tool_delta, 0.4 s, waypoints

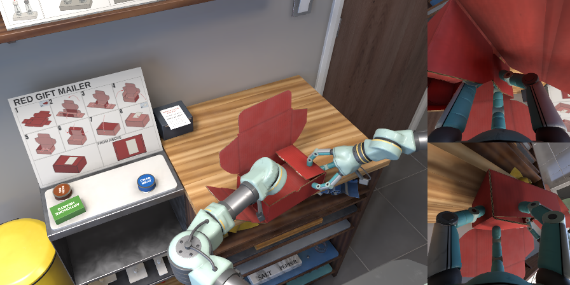R 308 900 810, -65 72 25, -69 -43 -58, 56, tips 0 -35 145, 41 23 146, -25 8 144. L 102 933 759, -11 86 51, -82 21 -53, 0, tips 0 8 144, 5 -4 146, -4 -4 146. Base. Camera 981, -1 69 72, 100 1 0

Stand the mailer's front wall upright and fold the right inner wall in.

R510489515497531457485t500504500i500500500m506502500 L508504511500502500538t500475483i468520468m534521465 B500500500
